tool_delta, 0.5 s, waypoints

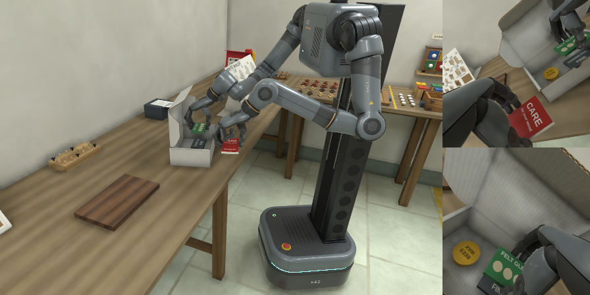R -88 510 1144, -3 100 -1, -100 -2 9, 51, tips 17 9 124, 26 77 125, 6 77 124, -15 76 121. L 38 469 913, -1 100 2, 100 1 -6, 53, tips 17 -10 124, 27 -80 125, 6 -80 125, -14 -43 56. Base. Camera 1395, 1 47 88, 100 -2 0

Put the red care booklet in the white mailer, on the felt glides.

R498507567500501500485t500506500i500497500m500499500r499499500 L500500500500500500485t501491499i500504500m500504499r500500500 B500500500
